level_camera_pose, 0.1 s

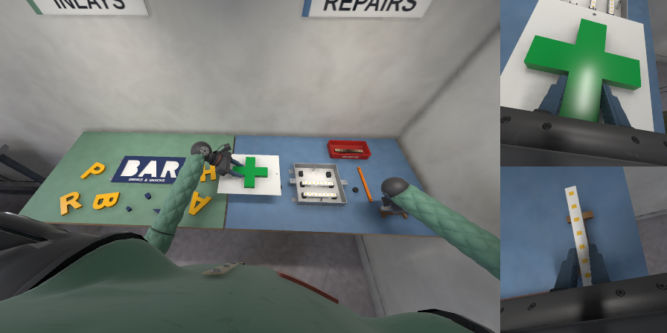R 656 797 333, 53 85 -2, -4 0 -100, 17. L -49 736 498, 76 64 -3, -4 0 -100, 48. Base. Camera 859, 0 82 58, 100 0 0
R664699333553585498496500400017 L488684375576564497496500400048 B500500500

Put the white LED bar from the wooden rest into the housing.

R659693337553585498496500400009 L488684375577564497496500400035
